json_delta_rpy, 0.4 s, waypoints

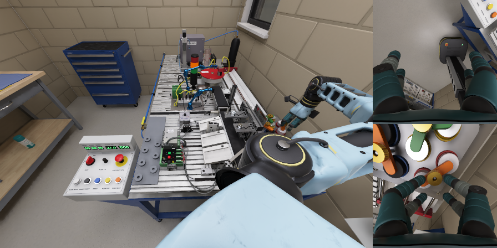R 36 -739 110, 0 -1 -100, -31 -95 0, 29, tips 19 -23 131, 19 23 131, -19 23 131, -19 -23 131. L 378 300 305, 0 0 -100, 0 -100 0, 112, tips 19 66 131, 19 -66 131, -19 -66 131, -19 66 131. Base. Head -46 46. Camera 107 -59 570, 49 -50 -72, -72 -70 0

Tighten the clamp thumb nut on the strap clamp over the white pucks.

{"right": {"position": {"x": -0.4, "y": -9.2, "z": -0.1}, "rotation": {"roll": 0.1, "pitch": 0.2, "yaw": 27.9}, "grip": 0.06, "thumb": {"thumb_x": 0.0, "thumb_y": 8.5, "thumb_z": -0.2}, "index": {"index_x": 0.0, "index_y": -8.5, "index_z": -1.3}, "middle": {"middle_x": 0.0, "middle_y": -9.0, "middle_z": -1.0}, "ring": {"ring_x": 0.0, "ring_y": 9.0, "ring_z": -1.0}}, "left": {"position": {"x": 0.1, "y": 0.0, "z": -0.2}}}
